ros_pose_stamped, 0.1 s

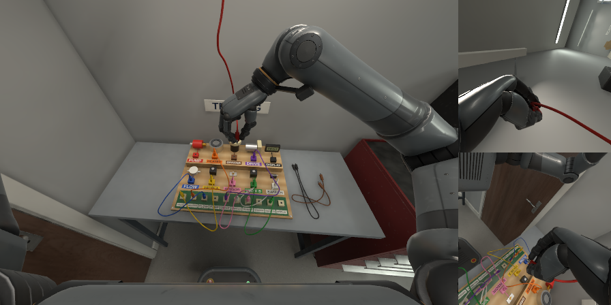R 437 -22 359, 0 0 -100, -18 98 0, 7, tips 17 33 124, 25 58 124, 6 56 124, -14 43 56. L 525 -13 771, 65 -63 -43, 8 61 -78, 4, tips 16 -35 123, 24 -57 125, 6 -54 124, -14 -43 56. Base. Head 0 49. Camera 129 0 643, 66 0 -75, 0 -100 0
right_pose: {position: {x: 0.4374, y: -0.0217, z: 0.3589}, orientation: {x: 0.092, y: -0.996, z: -0.001, w: 0.001}}
right_gripper: {position: 0.0073}
right_thumb: {thumb_x: 0.0167, thumb_y: 0.0335, thumb_z: 0.1237}
right_index: {index_x: 0.0245, index_y: 0.0582, index_z: 0.1244}
right_middle: {middle_x: 0.0056, middle_y: 0.0564, middle_z: 0.1240}
right_ring: {ring_x: -0.0136, ring_y: 0.0430, ring_z: 0.0565}
left_pose: {position: {x: 0.5253, y: -0.0132, z: 0.7712}, orientation: {x: -0.116, y: 0.836, z: -0.424, w: 0.328}}
left_gripper: {position: 0.0041}
left_thumb: {thumb_x: 0.0161, thumb_y: -0.0346, thumb_z: 0.1234}
left_index: {index_x: 0.0243, index_y: -0.0566, index_z: 0.1252}
left_middle: {middle_x: 0.0056, middle_y: -0.0539, middle_z: 0.1238}
left_ring: {ring_x: -0.0136, ring_y: -0.0433, ring_z: 0.0561}
base: {forward: 0.0000, left: 0.0000, turn_left: 0.000}
head: {pan: 0.000, tilt: 0.849}

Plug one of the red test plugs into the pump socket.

right_pose: {position: {x: 0.4374, y: -0.0218, z: 0.3589}, orientation: {x: 0.092, y: -0.996, z: -0.001, w: 0.001}}
right_gripper: {position: 0.0000}
right_thumb: {thumb_x: 0.0172, thumb_y: 0.0365, thumb_z: 0.1232}
right_index: {index_x: 0.0245, index_y: 0.0562, index_z: 0.1239}
right_middle: {middle_x: 0.0056, middle_y: 0.0549, middle_z: 0.1235}
right_ring: {ring_x: -0.0135, ring_y: 0.0431, ring_z: 0.0565}
left_pose: {position: {x: 0.5255, y: -0.0133, z: 0.7713}, orientation: {x: -0.116, y: 0.836, z: -0.423, w: 0.328}}
left_gripper: {position: 0.0000}
left_thumb: {thumb_x: 0.0182, thumb_y: -0.0460, thumb_z: 0.1202}
left_index: {index_x: 0.0233, index_y: -0.0486, index_z: 0.1223}
left_middle: {middle_x: 0.0056, middle_y: -0.0508, middle_z: 0.1225}
left_ring: {ring_x: -0.0135, ring_y: -0.0433, ring_z: 0.0560}
